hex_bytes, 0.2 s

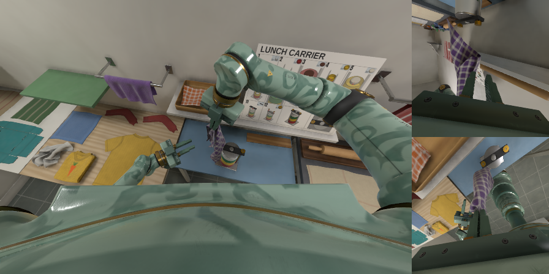R 28 388 258, -17 99 -3, 82 12 -57, 2. L -69 560 270, 87 6 49, -48 -11 87, 22. Base. Camera 909, 0 88 48, 100 0 0

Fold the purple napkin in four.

800800800800800800FFF8147B787C72F7B8848CD2800800800
